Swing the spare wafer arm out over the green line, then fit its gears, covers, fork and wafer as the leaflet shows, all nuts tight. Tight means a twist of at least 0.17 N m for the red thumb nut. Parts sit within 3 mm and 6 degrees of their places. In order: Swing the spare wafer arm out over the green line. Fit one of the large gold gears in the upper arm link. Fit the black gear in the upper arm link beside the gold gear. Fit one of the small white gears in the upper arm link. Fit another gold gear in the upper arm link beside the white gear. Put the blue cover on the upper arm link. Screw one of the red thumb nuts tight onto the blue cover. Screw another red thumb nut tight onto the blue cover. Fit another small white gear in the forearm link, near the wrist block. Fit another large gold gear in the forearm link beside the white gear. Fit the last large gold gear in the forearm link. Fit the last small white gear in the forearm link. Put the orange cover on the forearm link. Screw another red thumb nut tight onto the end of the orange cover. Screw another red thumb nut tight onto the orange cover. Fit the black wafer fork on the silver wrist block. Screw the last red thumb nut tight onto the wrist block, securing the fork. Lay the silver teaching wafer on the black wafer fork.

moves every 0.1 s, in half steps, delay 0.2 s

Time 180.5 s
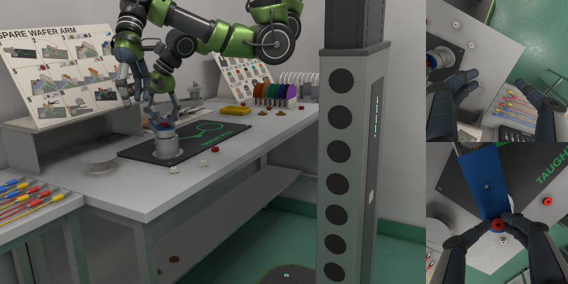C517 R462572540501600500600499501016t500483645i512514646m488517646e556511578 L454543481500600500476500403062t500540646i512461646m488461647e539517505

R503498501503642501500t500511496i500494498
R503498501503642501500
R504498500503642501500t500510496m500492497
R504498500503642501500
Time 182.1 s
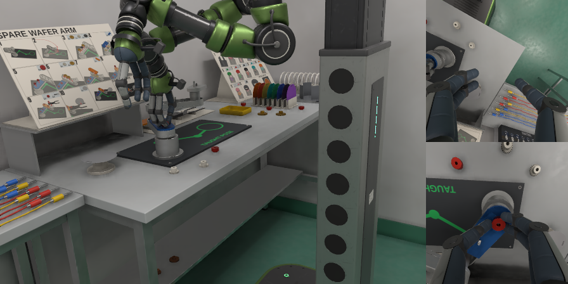C517 R463572540501600500455500411015t500484645i512515646m488517646e527487562 L454543481500600500476500403062t500540646i512461646m488461647e539517505

R501498502498412501500t500498500i500502500m500502500
R501498502500382500500
R503498503500368500500
R503498503501364502500m500499500
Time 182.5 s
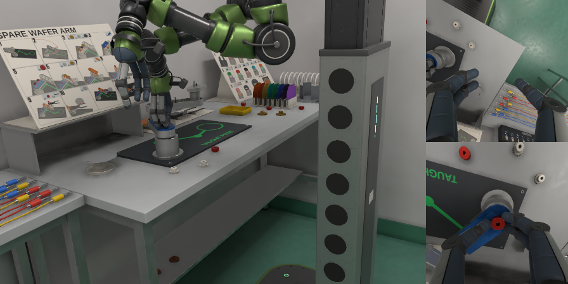C517 R463572540500600499490499401020t500481645i512518647m488519646e534494564 L454543481500600500476500403062t500540646i512461646m488461647e539517505

R503498501501362502500m500499500
R503498501501362504500
R503498501501362504500
R503498501501362504500
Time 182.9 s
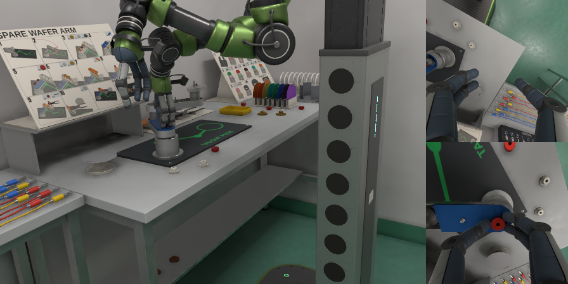C517 R463572540501600499561498420020t500481645i512518646m488518646e547504570 L454543481500600500476500403062t500540646i512461646m488461647e539517505

R503498501501362504500
R502498499501362502500
R500496500500370504500t500501499
R500496500500404504500
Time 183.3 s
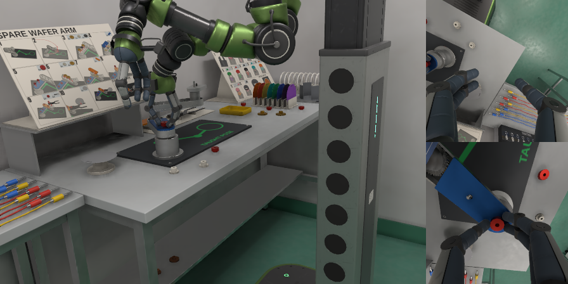C517 R463572540502600500599498484021t500480645i512518646m488518646e556510577 L454543482500600500476500403062t500540646i512461646m488461647e539517505

Rt500502499
hold
hold
R503498501498498501500
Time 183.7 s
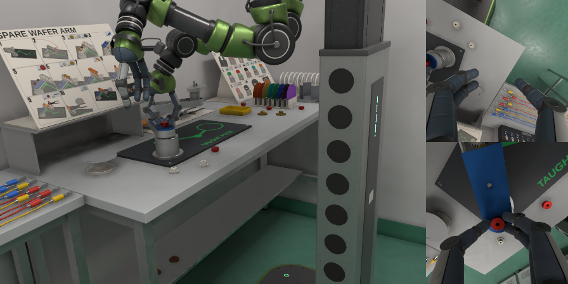C517 R462572540500600501597500525021t500480644i512518646m488518646e558512580 L454543481500600500476500403062t500540646i512461646m488461647e539517505

hold
hold
Rt500502500
Rt500498501i500496500m500497500
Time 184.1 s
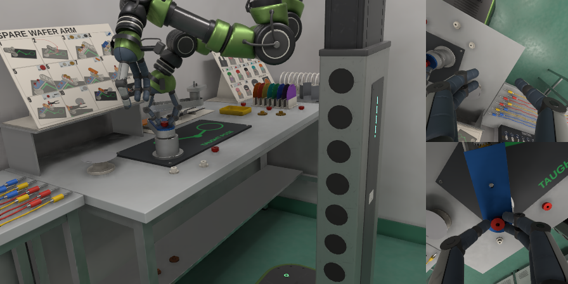C517 R462572540500600500597500526020t500480645i512516647m488518646e558512580 L454543481500600500476500403062t500540646i512461646m488461647e539517505

hold
Ri500495500m500501500
Rt500501500i500499500m500501500
Rt500505499i500497499m500497499
Rt500508498i500495498m500494499
R502500499500506500500t500504499i500497499m500496500
R503500501500542500500i500496498m500496499
R503500501500584500500t500504498i500495498m500495498
R503500501500616500500t500505498
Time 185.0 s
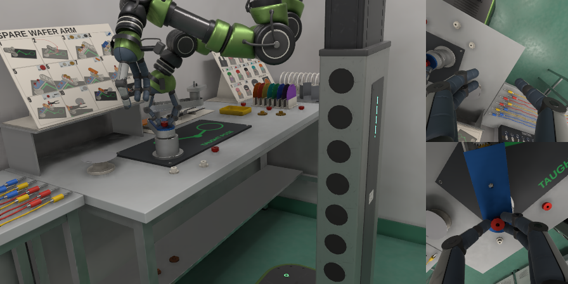C517 R462572540500600500597500524017t500482645i512515647m488517647e558512580 L454543481500600500476500403062t500540646i512461646m488461647e539517505

R503498501503632501500t500506498
R503498501503638501500t500507498
R503498501503640503500t500508497i500495498m500494498
R503498501503642503500t500509497
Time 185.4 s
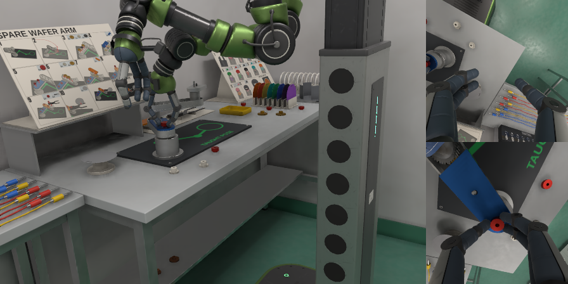C517 R463572540501600499594499465017t500481645i512513646m488516646e553509575 L454543481500600500476500403062t500540646i512461646m488461647e539517505

R503498501503642501500i500494498m500493498
R503498501503642501500
R503498501502640499500
R503498501502640499500
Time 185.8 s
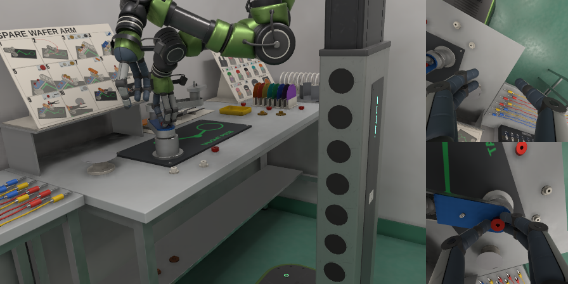C517 R463573540500600499543500410016t500482644i512513646m488516646e542501567 L454543481500600500476500403062t500540646i512461646m488461647e539517505

R503496501502634499500
R503496503503600497500
hold
hold
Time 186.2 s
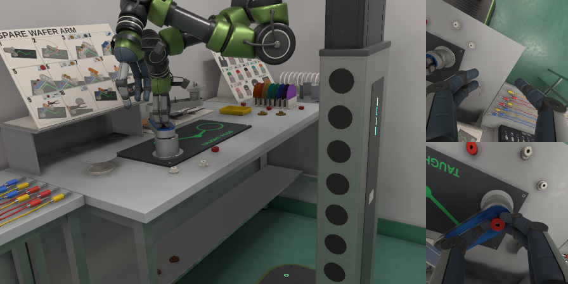C517 R463573540499600500471500404016t500482644i512513646m488516646e529489562 L454543481500600500476500403062t500540646i512461646m488461647e539517505

hold
hold
hold
R503498501500500500500
